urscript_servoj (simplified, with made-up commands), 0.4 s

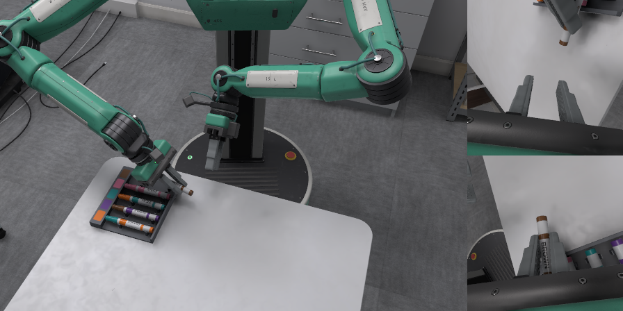R joints 44 59 -74 113 -103 43 -10, 483 -181 59, 15 58 -80, 84 -50 -21, 13. L joints 80 5 -117 116 21 -84 18, 471 -95 127, 71 -21 -67, -63 24 -74, 32. Torso joints 657. Base. Camera 1247 -63 1026, -67 2 -74, 2 100 0
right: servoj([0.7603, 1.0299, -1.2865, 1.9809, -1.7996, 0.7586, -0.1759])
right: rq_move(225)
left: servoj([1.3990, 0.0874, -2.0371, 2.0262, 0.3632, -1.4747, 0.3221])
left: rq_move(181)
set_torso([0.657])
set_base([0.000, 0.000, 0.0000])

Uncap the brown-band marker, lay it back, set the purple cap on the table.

right: servoj([0.8798, 0.7200, -1.2494, 1.7435, -1.7568, 0.9901, 0.3411])
right: rq_move(254)
left: servoj([1.4037, 0.0882, -2.0322, 2.0107, 0.3702, -1.4663, 0.3108])
set_base([0.000, 0.000, -0.0004])
